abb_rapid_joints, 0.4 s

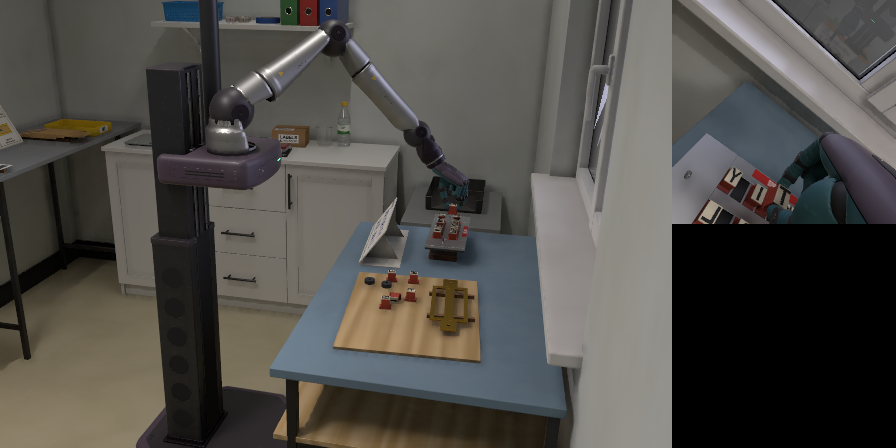R joints -46 61 -26 84 6 7 32, 627 266 127, 0 0 -100, 100 2 0, 6, tips 15 32 124, 15 62 125, 7 45 63, -10 43 56, -22 42 51. Torso joints 845. Base. Camera 750 -1660 750, -22 91 -34, 97 24 1
MoveAbsJ [-45.6,61.0,-25.7,83.5,5.6,7.4,32.5], vmax, fine, tool0;
g_MoveTo 6.3;
Set_thumb [15.0,32.4,124.1];
Set_index [15.3,62.2,125.1];
Set_middle [6.8,45.3,62.6];
Set_ring [-9.9,42.6,55.8];
Set_little [-22.0,41.8,50.7];
Set_torso [845.1];
Set_base [0.0,0.0,0.0];

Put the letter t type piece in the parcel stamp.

MoveAbsJ [-48.3,66.2,-28.0,77.0,7.5,10.0,35.7], vmax, fine, tool0;
g_MoveTo 0.0;
Set_thumb [16.1,44.9,120.0];
Set_index [17.3,50.2,121.1];
Set_middle [6.8,45.3,62.5];
Set_ring [-10.7,43.4,55.8];
Set_little [-21.7,41.8,50.7];
Set_base [0.0,0.1,0.0];
